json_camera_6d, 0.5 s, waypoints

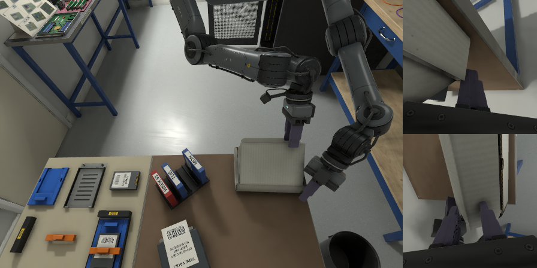R 277 19 628, 5 90 43, 8 -44 90, 34. L 317 192 630, -41 83 39, 70 56 -45, 0. Base. Camera 710, -9 -56 -82
{"right": {"position": [0.277, 0.019, 0.628], "rotation": [-0.996, 0.014, 0.093, 0.077, -0.436, 0.897], "gripper": 0.034}, "left": {"position": [0.317, 0.192, 0.630], "rotation": [0.591, -0.086, 0.802, 0.696, 0.556, -0.454], "gripper": 0.000}, "base": [0.000, 0.000, 0.000]}

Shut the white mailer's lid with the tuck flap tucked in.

{"right": {"position": [0.280, 0.035, 0.660], "rotation": [-0.995, 0.008, 0.098, 0.094, -0.228, 0.969], "gripper": 0.034}, "left": {"position": [0.318, 0.192, 0.632], "rotation": [0.592, -0.087, 0.801, 0.696, 0.557, -0.453], "gripper": 0.000}, "base": [0.000, 0.000, 0.000]}
